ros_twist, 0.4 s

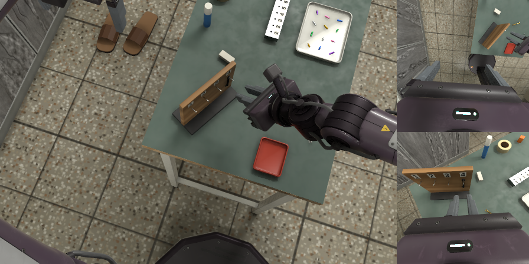R 532 135 115, 33 59 -74, 88 -47 3, 19. L 457 412 410, 0 0 -100, 0 -100 0, 110. Camera 192 151 925, 26 7 -96, 31 -95 2

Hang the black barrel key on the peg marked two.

right_twist: {linear: {x: 0.023, y: 0.035, z: -0.037}, angular: {x: 0.07, y: 0.04, z: -0.09}}
right_gripper: {position: 0.019}
left_twist: {linear: {x: -0.001, y: 0.000, z: 0.000}, angular: {x: 0.00, y: 0.00, z: 0.00}}
left_gripper: {position: 0.110}
